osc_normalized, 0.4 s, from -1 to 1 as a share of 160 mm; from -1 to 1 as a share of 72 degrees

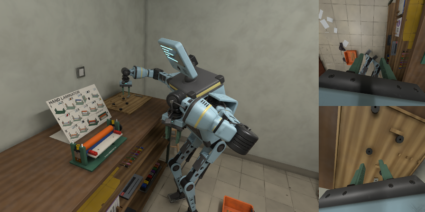R 394 -616 113, 0 1 -100, 97 -24 0, 40. L 379 338 221, 0 0 -100, 51 -86 0, 48. Base. Camera 742 987 719, -37 -84 -41, -92 38 5

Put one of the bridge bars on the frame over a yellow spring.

[-0.260, -0.644, -0.140, 0.001, 0.000, -0.163, 0.27, 0.000, 0.000, 0.000, 0.000, 0.000, 0.000, 0.12, 0.000, 0.000, 0.000]
